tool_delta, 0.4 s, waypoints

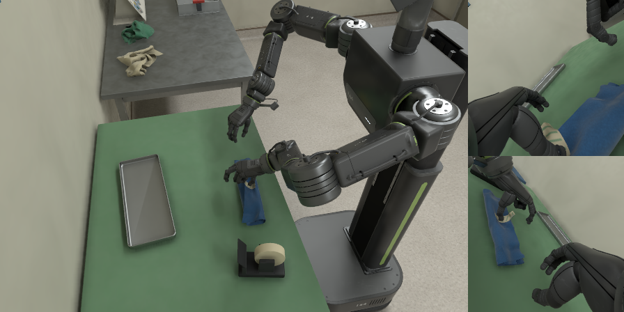R 4 845 953, -10 99 -9, -73 -14 -67, 31, tips 12 17 104, 20 61 105, 5 61 105, -8 34 55, -18 33 50. L 1 872 771, -34 94 1, 94 34 -3, 65, tips 12 0 103, 20 -77 105, 5 -78 106, -8 -34 55, -18 -33 50. Base. Camera 912, -1 70 71, 100 2 0

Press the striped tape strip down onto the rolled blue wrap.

R500500500500500500499t500500500i500500500m500500500r500500499l500500500 L500497494491499500497t501497500i500499500m500500500r500500499l500500500 B500500500
